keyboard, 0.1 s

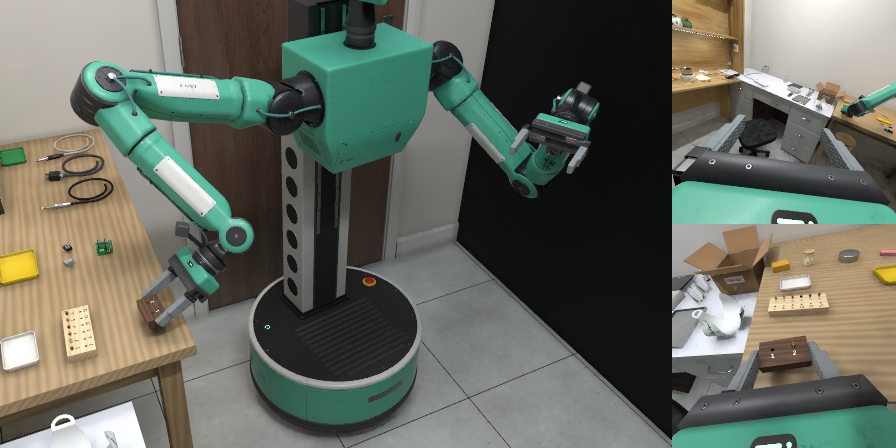R -322 862 941, -72 52 -45, -54 -1 84, 70. L 441 632 1164, -56 16 -82, -83 -1 56, 110. Camera 906, 2 57 82, 100 -3 0

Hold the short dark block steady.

R> d14 r4 s7 q4 x10
